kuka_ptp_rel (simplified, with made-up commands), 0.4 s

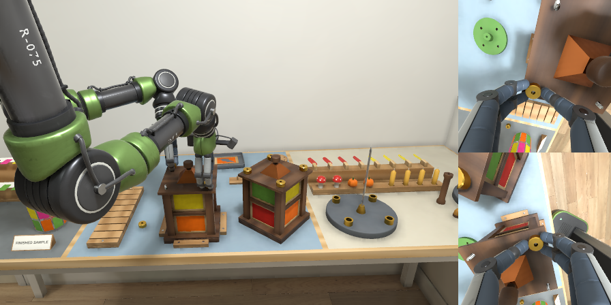R joints -15 -1 98 11 -62 162, 499 -89 192, -4 -2 -100, -85 -52 5, 17, tips 0 -17 145, 12 17 146, -12 16 146. L joints -13 15 79 34 -110 69, 510 71 191, 3 4 -100, -66 -75 -5, 17, tips 0 18 145, 12 -17 146, -12 -16 147. Torso joints 844. Base. Camera -33 -633 624, 69 60 -42, 64 -77 -4

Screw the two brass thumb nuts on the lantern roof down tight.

R: PTP_REL {A1 4.64, A2 4.56, A3 -4.90, A4 22.48, A5 -20.36, A6 -47.79}
R: GRIP(24.2)
R: SET_thumb({thumb_x 0.0, thumb_y -3.9, thumb_z 0.5})
R: SET_index({index_x 0.0, index_y 3.1, index_z 0.5})
R: SET_middle({middle_x 0.0, middle_y 3.2, middle_z 0.4})
L: PTP_REL {A1 0.36, A2 -7.17, A3 9.78, A4 0.76, A5 25.03, A6 38.22}
L: GRIP(23.7)
L: SET_thumb({thumb_x 0.0, thumb_y 3.0, thumb_z 0.6})
L: SET_index({index_x 0.0, index_y -3.1, index_z 0.4})
L: SET_middle({middle_x 0.0, middle_y -3.2, middle_z 0.4})
